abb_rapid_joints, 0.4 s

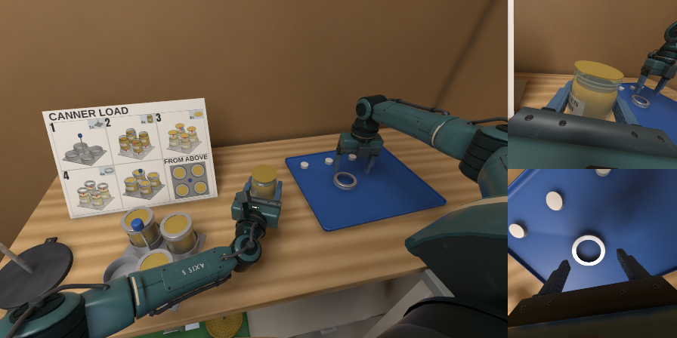R joints 65 66 -74 58 84 -80 -158, 466 -576 65, -1 -1 -100, -52 -85 2, 86. L joints 55 -12 -102 65 -48 -45 -66, 491 -273 112, 75 -67 0, -67 -75 0, 67. Torso joints 470. Base. Head -27 40. Camera 105 -39 547, 68 -35 -65, -46 -89 0
T_ROB_R: MoveAbsJ [65.1,66.4,-73.5,57.8,84.4,-80.0,-158.0], vmax, fine, tool0;
T_ROB_R: g_MoveTo 86.2;
T_ROB_L: MoveAbsJ [54.7,-11.7,-101.6,64.7,-47.9,-45.2,-66.5], vmax, fine, tool0;
T_ROB_L: g_MoveTo 66.5;
Set_torso [470.0];
Set_base [0.0,0.0,0.0];
Set_head [-27.4,40.4];

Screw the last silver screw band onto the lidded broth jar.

T_ROB_R: MoveAbsJ [64.7,65.8,-73.6,57.2,84.4,-79.5,-158.0], vmax, fine, tool0;
T_ROB_L: MoveAbsJ [54.7,-11.6,-101.6,64.8,-47.8,-45.3,-66.6], vmax, fine, tool0;
T_ROB_L: g_MoveTo 56.7;
Set_head [-27.3,40.3];
